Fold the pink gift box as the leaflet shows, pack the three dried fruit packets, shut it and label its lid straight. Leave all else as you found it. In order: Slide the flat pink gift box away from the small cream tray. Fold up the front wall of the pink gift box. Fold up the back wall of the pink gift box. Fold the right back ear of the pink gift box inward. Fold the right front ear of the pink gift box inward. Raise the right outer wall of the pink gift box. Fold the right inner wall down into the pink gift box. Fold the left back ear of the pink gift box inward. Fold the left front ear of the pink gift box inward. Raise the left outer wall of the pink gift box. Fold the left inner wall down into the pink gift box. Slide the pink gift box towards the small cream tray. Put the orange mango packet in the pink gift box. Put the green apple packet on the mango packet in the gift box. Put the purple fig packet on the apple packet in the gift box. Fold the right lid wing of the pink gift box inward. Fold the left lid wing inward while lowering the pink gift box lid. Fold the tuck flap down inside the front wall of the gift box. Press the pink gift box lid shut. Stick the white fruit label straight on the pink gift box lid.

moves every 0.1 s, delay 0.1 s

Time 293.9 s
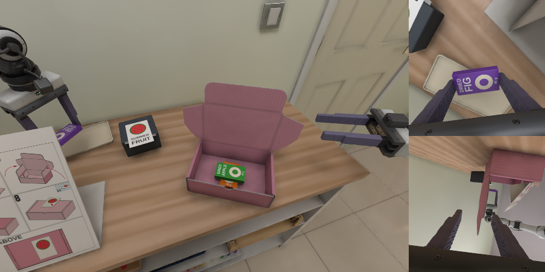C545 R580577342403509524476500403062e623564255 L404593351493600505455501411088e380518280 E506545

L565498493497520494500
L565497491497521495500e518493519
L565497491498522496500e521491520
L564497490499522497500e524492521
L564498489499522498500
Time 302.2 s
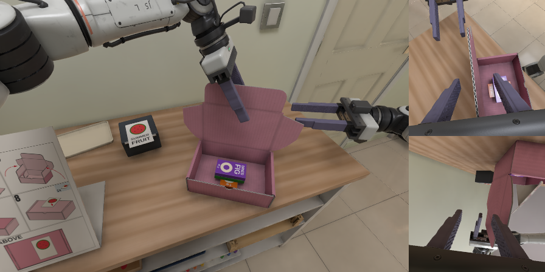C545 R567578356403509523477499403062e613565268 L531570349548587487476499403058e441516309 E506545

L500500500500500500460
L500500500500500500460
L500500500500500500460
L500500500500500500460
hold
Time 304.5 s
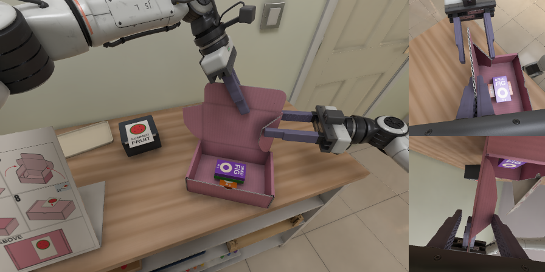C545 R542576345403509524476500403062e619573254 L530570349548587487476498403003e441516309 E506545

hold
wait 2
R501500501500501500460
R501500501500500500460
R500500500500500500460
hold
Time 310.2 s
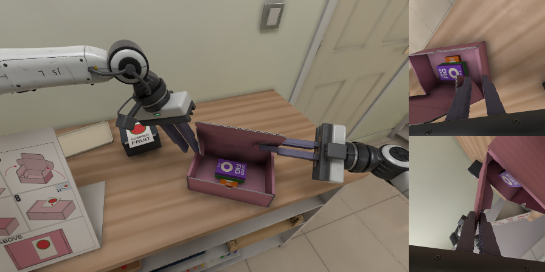C545 R537582328405507529481563425008e621580236 L494594335537593508410533528023e400525299 E506545

R496513488517500496500 L492507496503500501500
R498508494509500498500 L481489505500500504500
R499504498504500499500 L480471507498499507500
R499502499 L489459501495499511500
R499502500501500500500 L505455493494499513500e531466511
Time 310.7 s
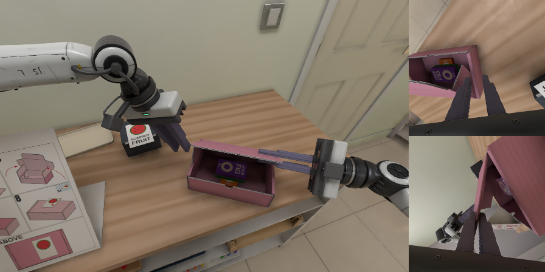C545 R537586325405506531484575436008e621582232 L487586335528596508407525527024e400520298 E506545

R499502499502500500500 L520457486493498514500
R499503499502500500500 L533468483494498512500
R499502499502500500500 L545483482496498509500
L551494482497498508500
R499502500501500500500 L553498483497498507500e564489507
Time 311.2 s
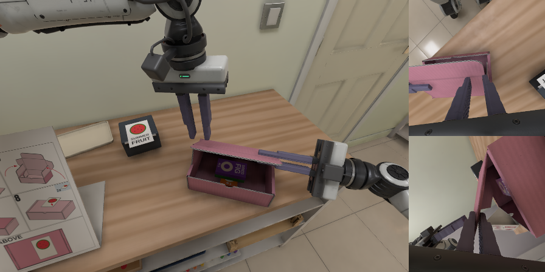C545 R536586324405506531485577438008e620582231 L506571326507600500403507522024e429506305 E506545

R499502499502500500500 L551499483497498506500
R499502499502500500500 L545499485498498505500
L532499490499499503500
R499501500 L515500496
hold
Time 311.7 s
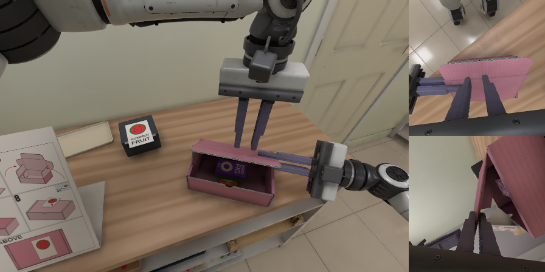C545 R536587324405506531485579440008e620583231 L526571319499600496402500520024e453504305 E506545

L499500500
hold
L498506495
L496516486
L495524478
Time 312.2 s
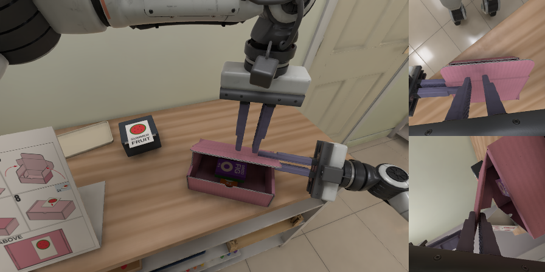C545 R536587324405506531485579440008e620583231 L525574316500600496402500520024e451505305 E506545

L495527475
L496528480
R501498502499501501500 L499528493
R501497503 L502526505502500500500e504508502
R501495503 L503523513507500499500e504504501
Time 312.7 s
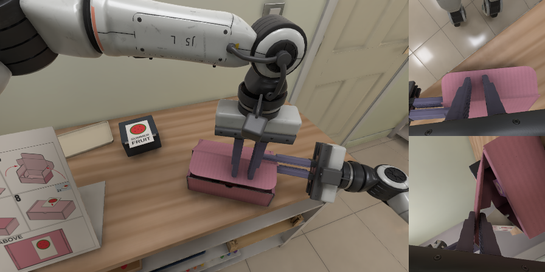C545 R536588324405507530487579441009e620583231 L524587311500600499402501520023e450509307 E506545

L504517516510500499500e503498499
L503511517512499498500e502497499
L503505513510499498500e501495498
hold
L501500505502500500500
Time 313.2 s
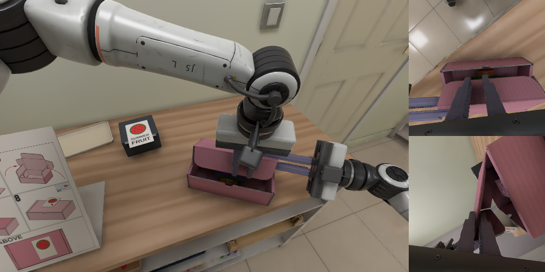C545 R536587325405506532485579440008e620583231 L525592316503599514402500519024e450507306 E506545

hold
hold
R498505494506499499500 L500505505503499500500
R497510491512499498500 L500511505504499499500
R497513490514498497500 L499513503
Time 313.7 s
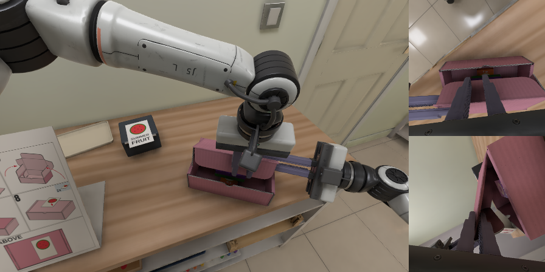C545 R536589324406505533487584448008e619584229 L525594316503599516402500519024e451508306 E506545

R497513490514498497500 L499513501502500500500
R497514491515498497500 L499513499
R498514492514498497500e484516491 L498513497
R498510494508499499500 L499507499
R499506497503499500500 L499501499500499500500
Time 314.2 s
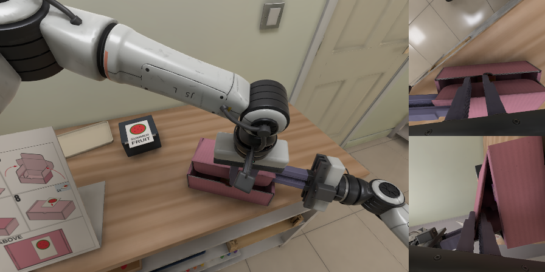C545 R535595321406503533492594468008e613591224 L525601314503598517402500520024e452511307 E506545

R499503497 L498494491495499501500
L495487484490500502500
L493470496489503502500
L492459514492505501500
L496474534502504499500
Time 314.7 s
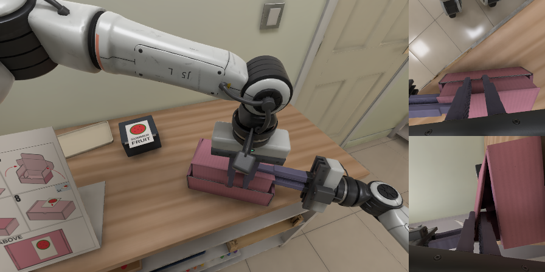C545 R535595320405503532493595469008e613591225 L522590313501600503403500523024e447509307 E506545

L500498545511501498500
L502512532510500498500
L501514512
L500509501
hold
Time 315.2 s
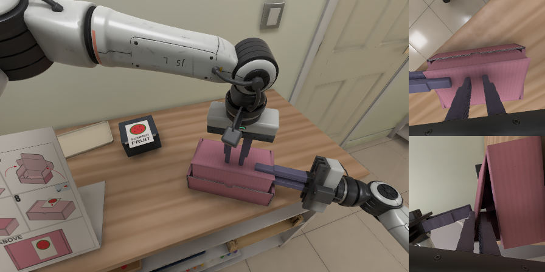C545 R535595320405503532493595469008e613591224 L522593325504599514403500524024e446511308 E506545

hold
hold
R500501499500500501510
R500501499500500501509
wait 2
R500501499
hold
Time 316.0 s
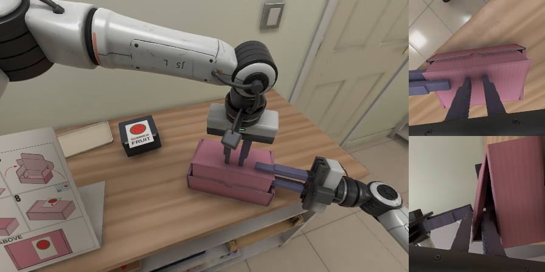C545 R535595320405503532492595469018e613591224 L522593325504599514403500524024e446511308 E506545

R500500500500500500500 L500501499
L500502498
L500503497
hold
R505499499
